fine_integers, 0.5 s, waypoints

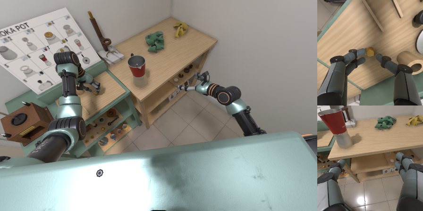R 522 -231 918, 78 44 -45, 49 -87 -1, 118, tips 0 -68 145, 12 67 146, -12 67 146. L 587 346 838, 1 0 -100, 9 100 0, 22, tips 0 22 143, 12 -18 145, -12 -18 145. Base. Camera 117 -9 1429, 46 -6 -88, -13 -99 0
52186,-23141,91769,-23918,-6213,-14626,11797,0,-6797,14521,1151,6725,14645,-1152,6694,14616,58736,34615,83806,1358,31308,45,2240,0,2165,14346,1152,-1765,14513,-1151,-1804,14482,0,0,0

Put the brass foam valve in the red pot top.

52287,-23016,91625,-23920,-6210,-14627,11814,0,-6867,14498,1152,6720,14652,-1152,6688,14623,59167,34993,80857,1197,31404,34,3093,0,2475,14526,1152,-2322,14706,-1152,-2352,14674,1,9,-4
